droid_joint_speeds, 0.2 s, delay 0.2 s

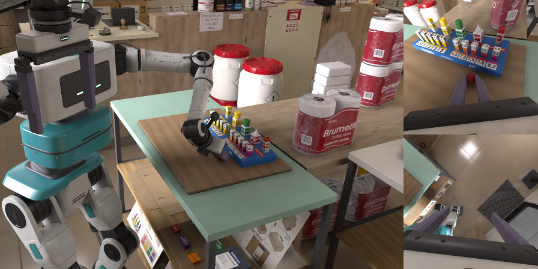R joints -20 142 44 74 -45 111 -158, 410 -332 457, 0 0 -100, 0 -100 0, 128. L joints 88 38 -115 105 -119 106 155, 437 354 33, 8 70 -71, 99 -11 0, 25. Torso joints 341. Base. Camera 986 -836 788, -42 79 -45, 87 49 3

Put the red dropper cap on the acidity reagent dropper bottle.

[0.00, 0.00, 0.00, 0.00, 0.00, 0.00, 0.00, 0.00, 0.07, 0.04, 0.05, 0.06, 0.05, 0.06, -0.01, 0.87, 0.000, 0.000, 0.000, 0.00]
